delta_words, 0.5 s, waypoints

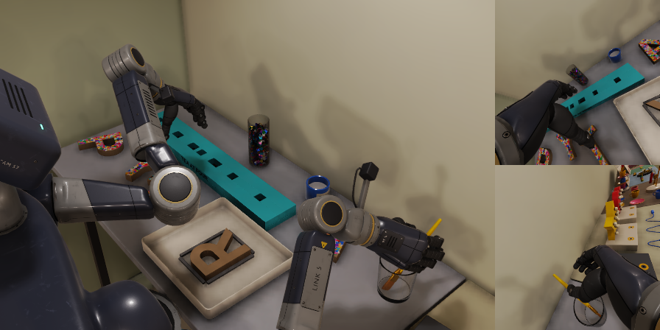R 317 749 774, 57 54 62, 72 4 -69, 36, tips 15 21 124, 21 72 125, 4 73 125, -12 73 122, -28 75 109. L -168 705 1086, 0 100 0, -73 0 -68, 96, tips 15 12 123, 21 -106 124, 4 -106 125, -13 -107 122, -28 -104 102. Base. Camera 926, -1 59 80, 100 2 0

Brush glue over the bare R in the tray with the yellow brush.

R right 26 down 34 away 37 close 1t500500500i500500500m500500500r500500500l500500500 L right 0 tipaway 0 B500500500
